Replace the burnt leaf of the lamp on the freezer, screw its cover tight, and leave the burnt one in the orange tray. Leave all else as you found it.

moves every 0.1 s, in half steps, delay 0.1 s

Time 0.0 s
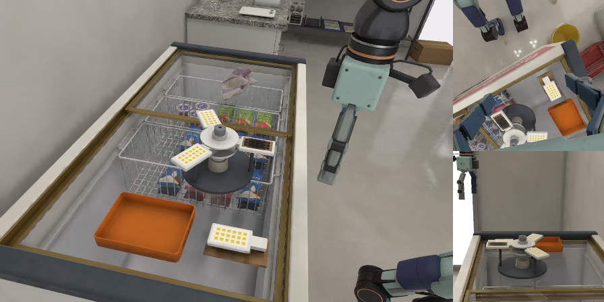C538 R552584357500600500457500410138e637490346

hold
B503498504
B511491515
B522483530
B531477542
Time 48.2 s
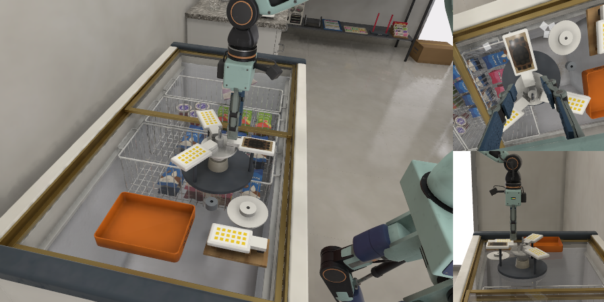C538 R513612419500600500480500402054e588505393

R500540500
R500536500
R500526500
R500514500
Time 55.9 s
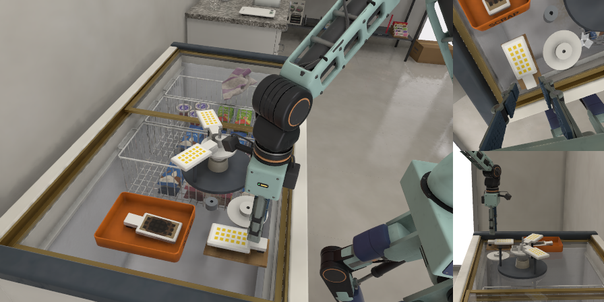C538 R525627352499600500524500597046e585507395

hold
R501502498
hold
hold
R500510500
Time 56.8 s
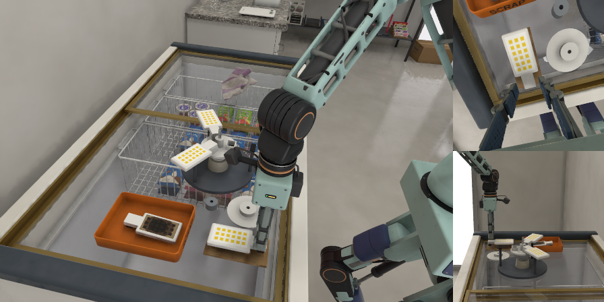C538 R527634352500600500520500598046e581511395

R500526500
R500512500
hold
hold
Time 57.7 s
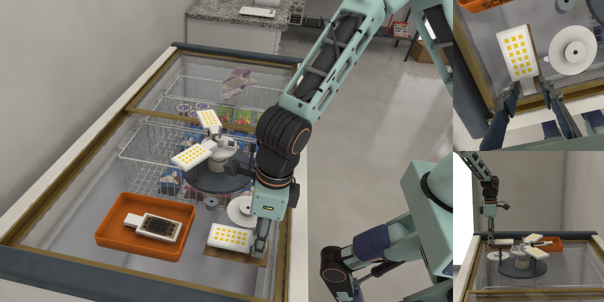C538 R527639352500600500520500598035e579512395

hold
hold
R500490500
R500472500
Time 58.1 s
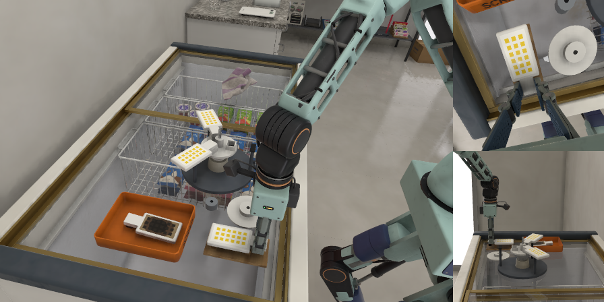C538 R527639352500600500520500598027e579512395

R500444500
R500412502500502500500
R499396513500518498500
R493394531500542498500
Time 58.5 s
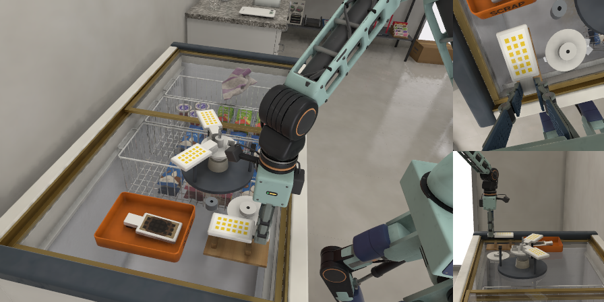C538 R527627352499600500521500598027e586507395

R490422548500566498500
R487458561500584500500
R484486568500590500500
R485496570500592500500
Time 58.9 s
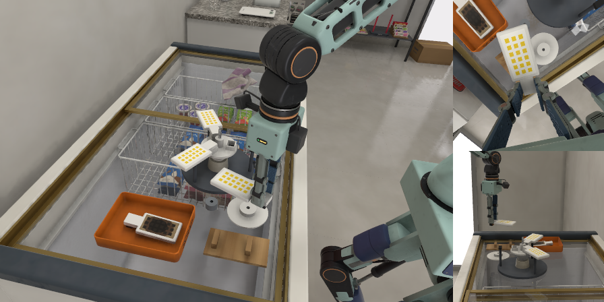C538 R524610364500600500569500573027e598499392

R485500570500594500500
R486500568502590500500
R486500568502590501500
R486500568502590501500
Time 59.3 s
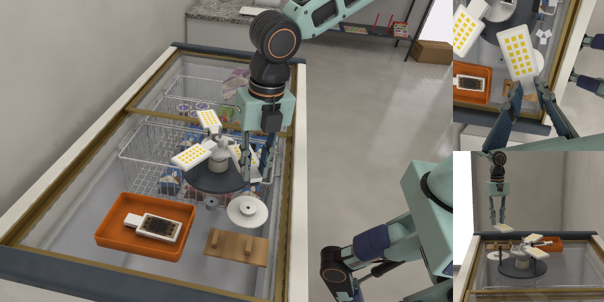C538 R521610379501600500599499511027e598499392

R485498570500592502500
R486498568500592500500
R487500569502592500500
R486500568502590500500
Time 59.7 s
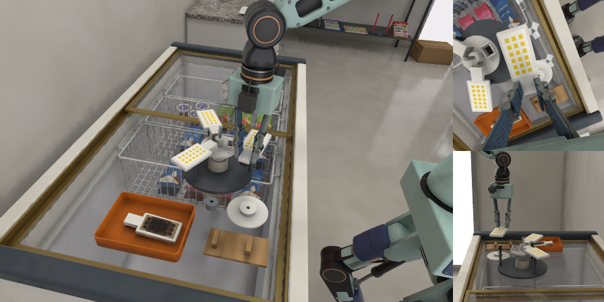C538 R518610394500600500582499443027e596500393

R486500568500592502500e487510514
R486500568500592502500
R486504568500590500500
R486512566500588500500
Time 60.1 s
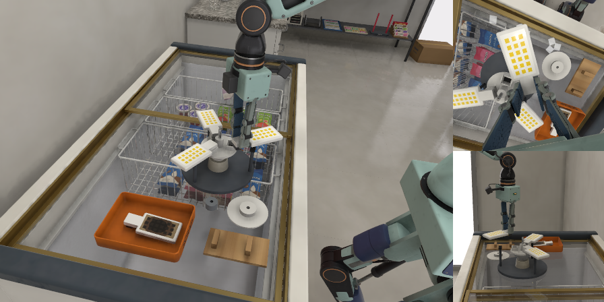C538 R515610410500600500526500403027e593503396

R488522551502570501500
R493532531502544501500
R497526513502520500500
R500514506
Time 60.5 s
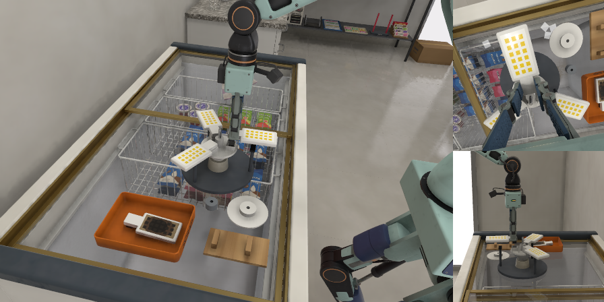C538 R513615419500600500481500402027e589506397

hold
hold
R501506498
R501512498498500500500
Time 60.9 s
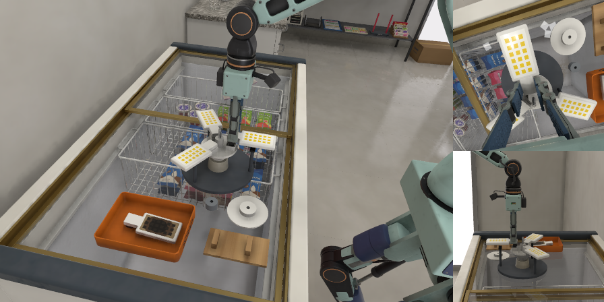C538 R513616419500600501480501402027e588506397

R500514498
R500516500
R500516500
R500514500
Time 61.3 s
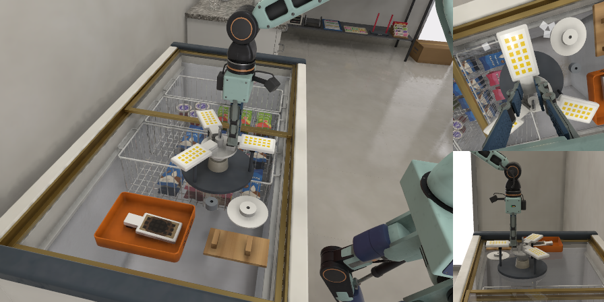C538 R513619419500600500480500402027e588507398

hold
hold
R500500500
hold
hold
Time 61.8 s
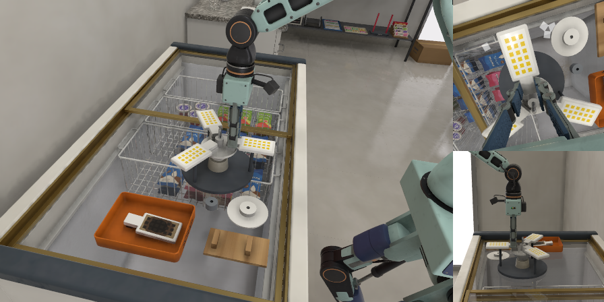C538 R513621419500600500480500402027e587507398

hold
R500500500500500500531
hold
hold
hold
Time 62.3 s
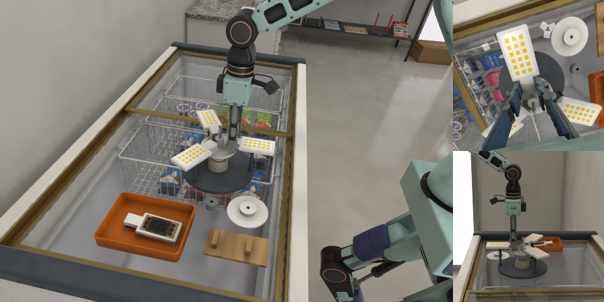C538 R513621419500600500480500402038e587507398

hold
hold
R500494500
R500482500
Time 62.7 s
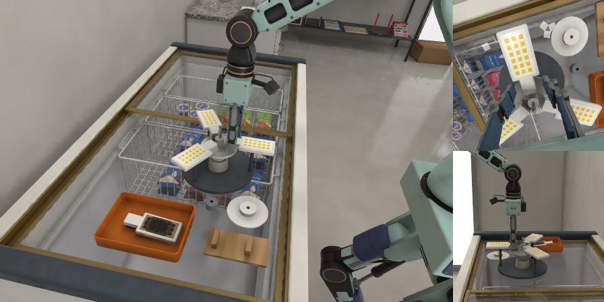C538 R513620419500600500480500402058e587507398

R503470487500494500500
R511464456500478500500
R522470424500460500500
R528490402502448500500
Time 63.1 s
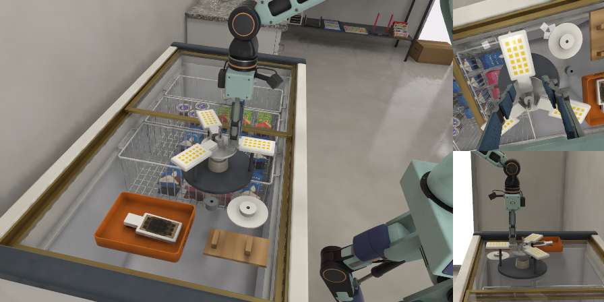C538 R515614412500600500492500400058e592503394

R531514395500442500500
R530534391500442498500
R526550407500450498500
R518572431500462500500
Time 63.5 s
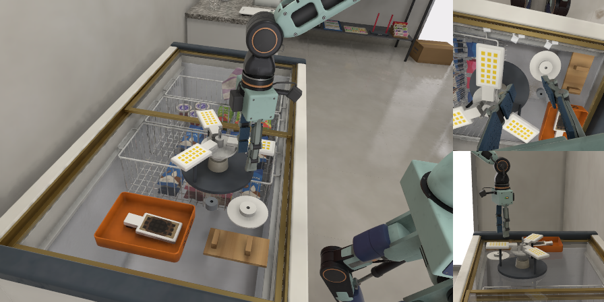C538 R521618390500600501534501406058e594500388

R513580455498474500500
R507562478
R502538493
R500516500500500500500
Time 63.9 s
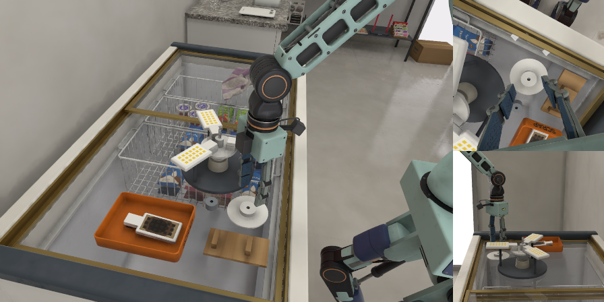C538 R524633381500600500548500412058e588503388

hold
hold
hold
hold
R498510500
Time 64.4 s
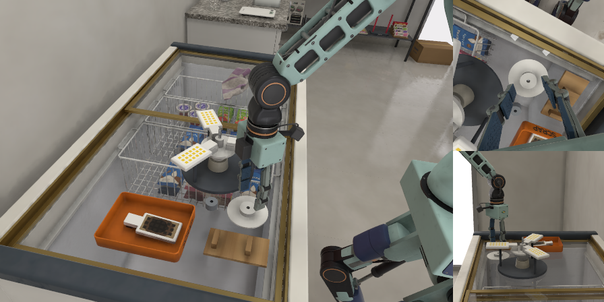C538 R524634381500600500548500412058e588504388

R496524501
R496536501
R498542500
R498536500
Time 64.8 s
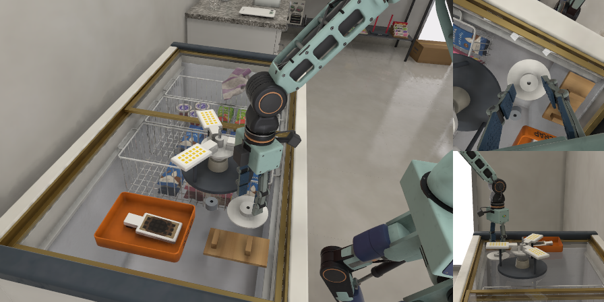C538 R523641381500600500548500412058e583507389

R500526500
R500512500
hold
hold
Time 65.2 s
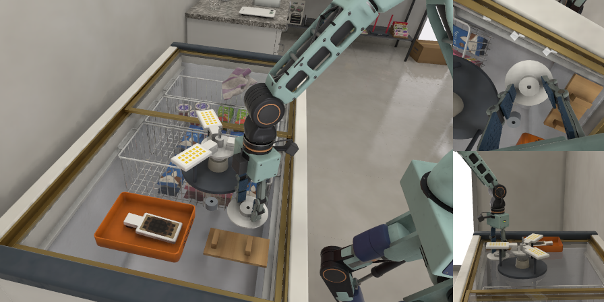C538 R523644381500600500548500412058e581508390

R500500500500500500472
hold
hold
hold
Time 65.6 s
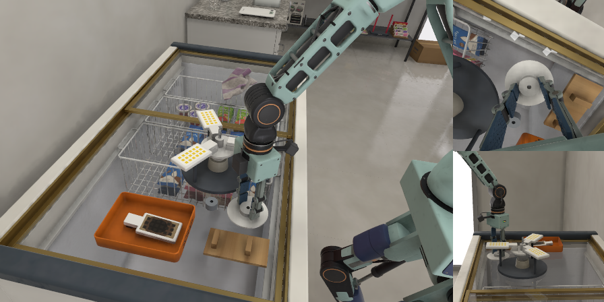C538 R523644381500600500548500412041e581508390

hold
hold
R500496500
R500484500
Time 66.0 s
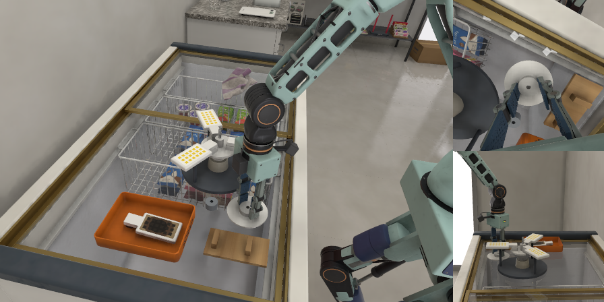C538 R523644381500600500548500412040e581508390

R500466500
R500436500
R500410500
R500394500500498500500
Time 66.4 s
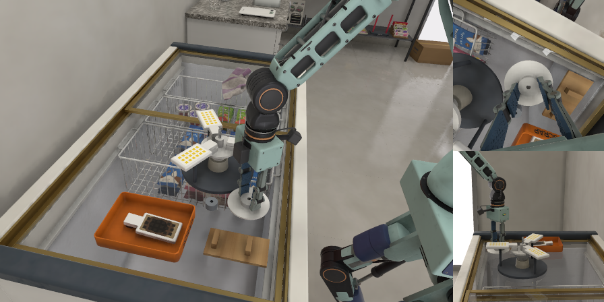C538 R523631381500600500548500412040e589503388

R499392504500496500500
R489396521500486498500
R478410545500474498500
R465438571500458498500e499508535
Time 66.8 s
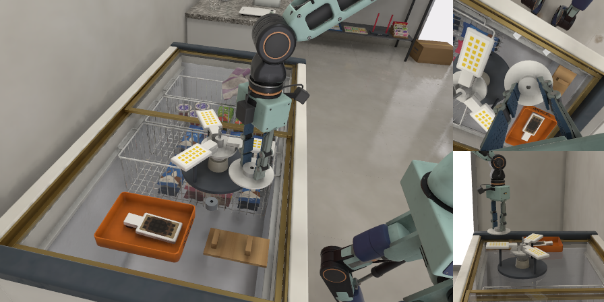C538 R520608386500600500557500418040e599497386

R457468590500448498500
R450488602500442500500
R450498602500440502500
R453506597500442502500
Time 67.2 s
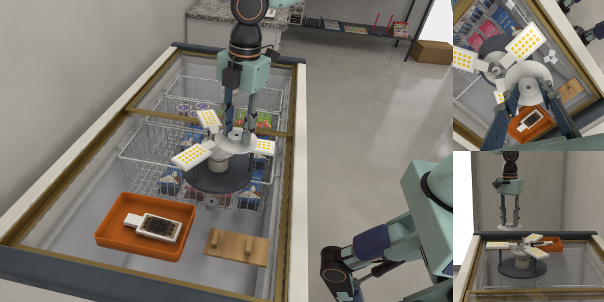C538 R510604407500600499586499449040e593504399

R456514588500448502500
R470522559502466501500
R486522533502482501500
R495514512502492501500
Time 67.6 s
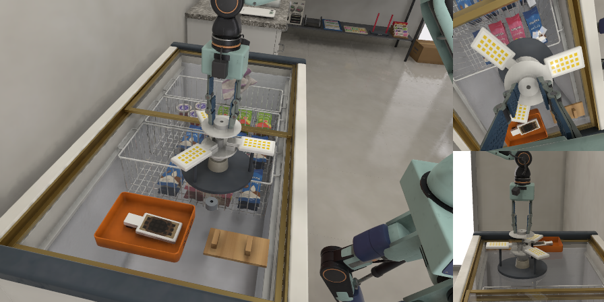C538 R503608421500600499597500475040e587512407

hold
hold
hold
R500500500
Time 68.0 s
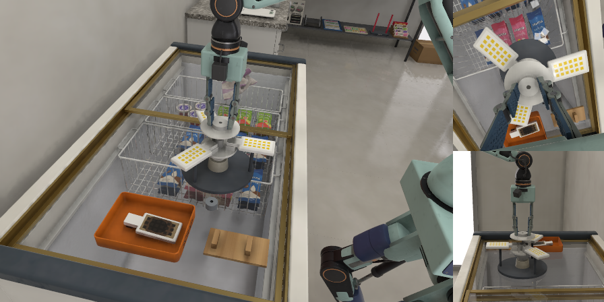C538 R503608421500600500597500476040e587512407

R500504500
R500506500
R500508498
R500510498
R500512500
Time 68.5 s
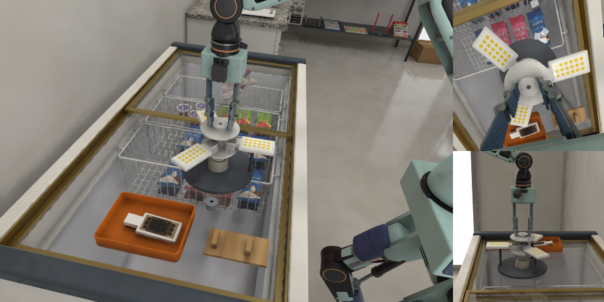C538 R503609421500600500597500476040e586512407

R500512500
R500510500
R500510500
R500512500
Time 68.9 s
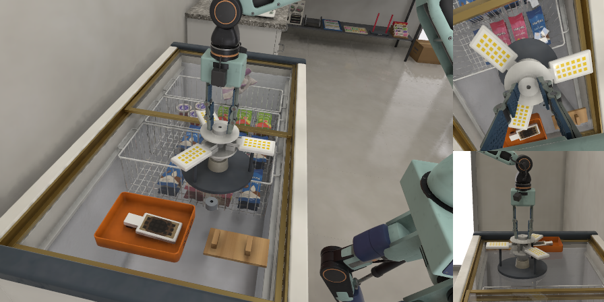C538 R503612421500600500597500476040e585513408

R500512500
R500510500
R500510500
R500510500
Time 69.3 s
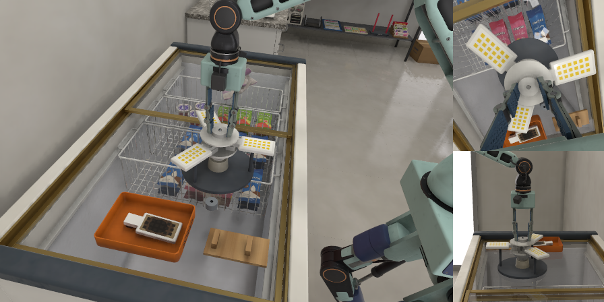C538 R503615421500600500597500476040e585514408

R500510500
R500508500
R500508500
hold
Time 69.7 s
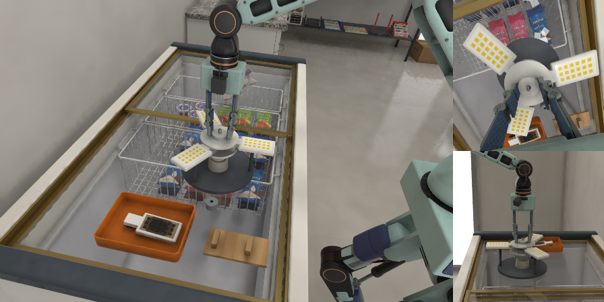C538 R503617421500600500597500476040e584514409

R500500500
hold
hold
hold
hold
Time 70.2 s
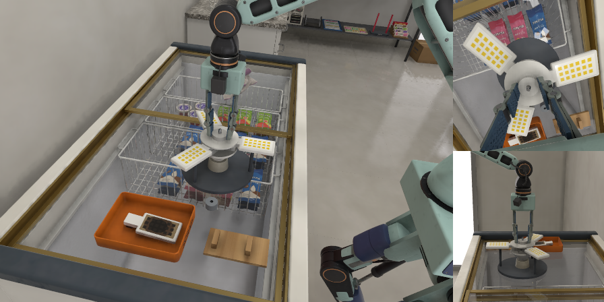C538 R503617421500600500597500476040e584514409

hold
R500500500500500500514
hold
hold
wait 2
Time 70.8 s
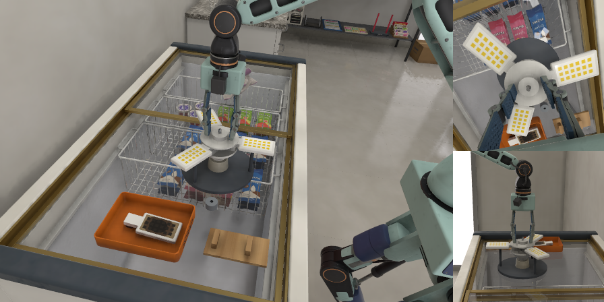C538 R503617421500600500597500476054e584514409

R500488500
R500470500
R498464476500484500500
R495468439500460500500
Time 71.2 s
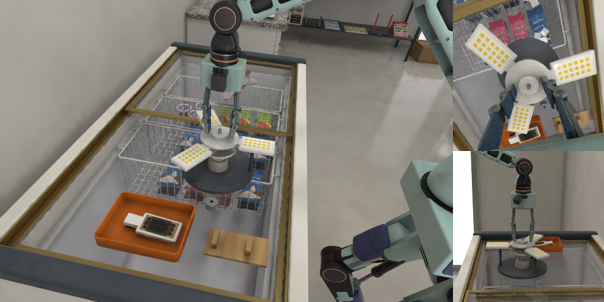C538 R503612421500600500597500477054e586513407

R491492409500442500500
R491520393500432500500
R490540389500428498500
R489546393500430500500
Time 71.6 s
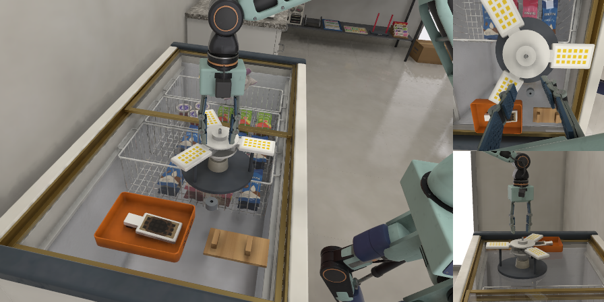C538 R501613400500600500597500523054e583512403

R491566418500446500500
R494590454500470500500
R497584482498486500500
R501558496
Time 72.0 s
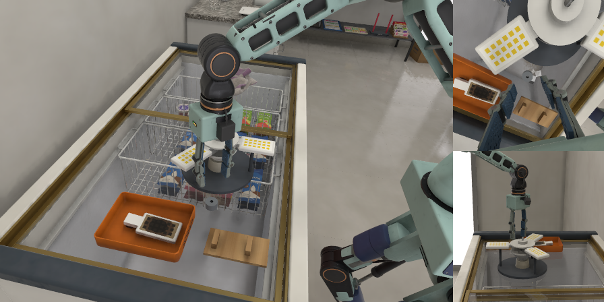C538 R500629385501600500584499555054e575519402

R500530500
hold
hold
hold
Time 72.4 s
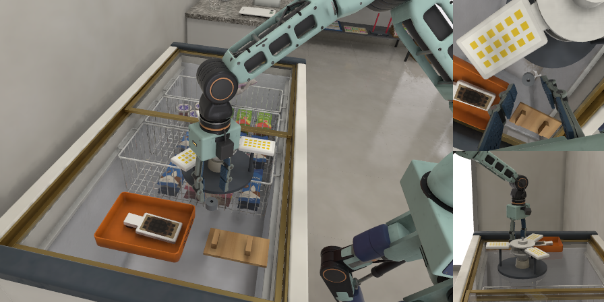C538 R500635385500600500583500555054e574520403

R500510502
R500524500
R500536500
R500542500
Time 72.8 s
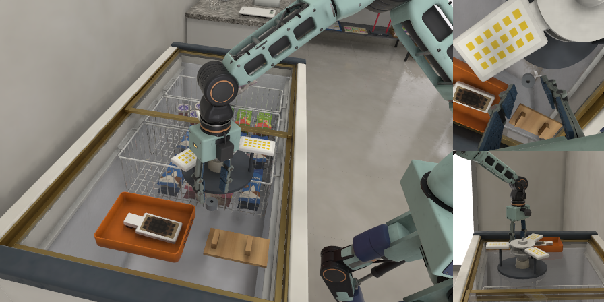C538 R500638385500600500583500555054e572522403

R500536500
R500526500
R500512500
hold
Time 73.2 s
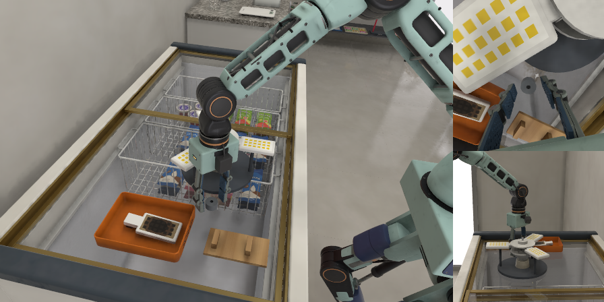C538 R500645385500600500583500555054e570525403

hold
hold
R500500500500500500467
hold
hold
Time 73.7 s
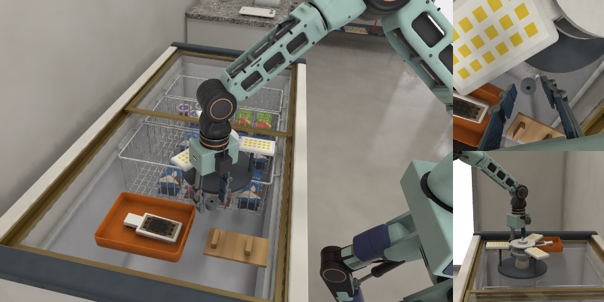C538 R500645385500600500583500555047e570525403

hold
hold
hold
hold
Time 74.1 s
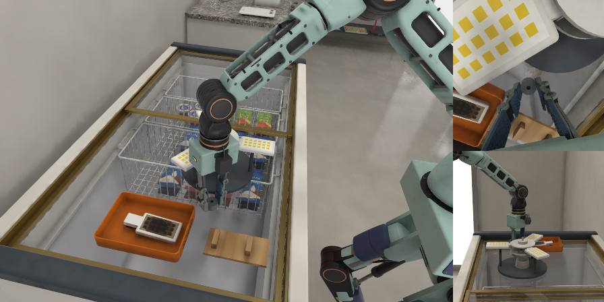C538 R500645385500600500583500555031e570525403

hold
R500490500
R500474500
R500448500
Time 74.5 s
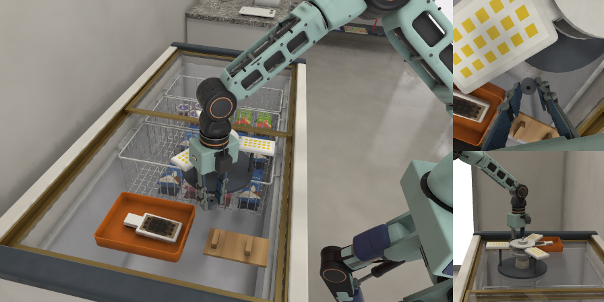C538 R500644385500600500583500555031e570524403

R500418500
R502394500e538460494
R502386500e537460492
R503394518500490500500e537468499
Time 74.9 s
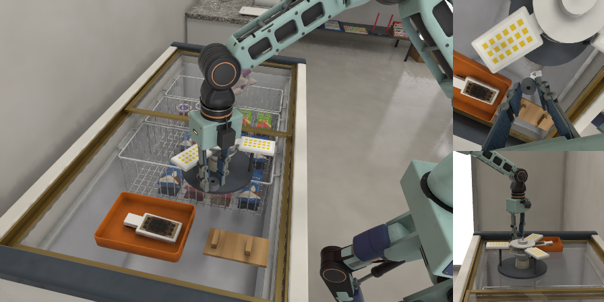C538 R500621385499600500583501555031e579515401

R504412548501472498500e535480516
R508440580500454498500
R510470603500442498500
R510490613500436498500
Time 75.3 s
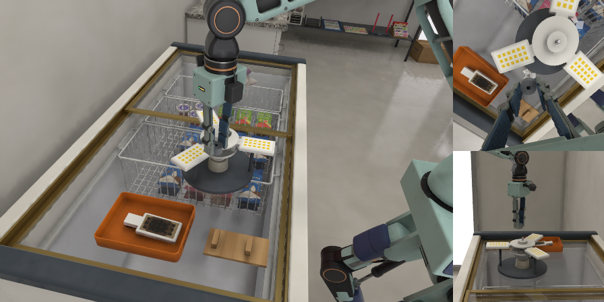C538 R502607401500600500562500578031e586513408

R510496611500436500500
R507502593502448500500
R505512559502466500500
R503516528502482500500
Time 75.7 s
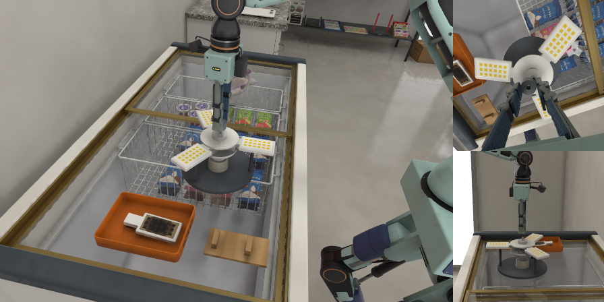C538 R503607420500600500528500596031e589517418

R501508510
hold
hold
R500502500
